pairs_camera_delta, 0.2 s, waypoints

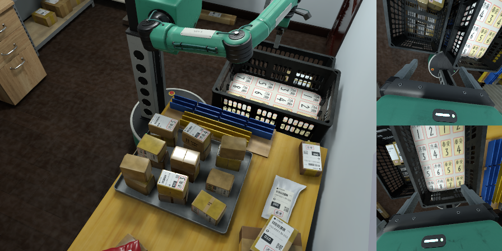R 424 -408 1403, 0 62 79, -38 73 -57, 110. L 430 -650 1653, -11 74 66, -32 61 -73, 110. Base. Camera 1916, 0 -61 -79

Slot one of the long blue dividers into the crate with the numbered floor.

R: position x=+0 y=+0 z=+0 | L: position x=-3 y=+14 z=-18 rotation rx=+1.0 ry=+1.3 rz=+0.2 | base forward=+0 left=+0 turn_left=+0.0
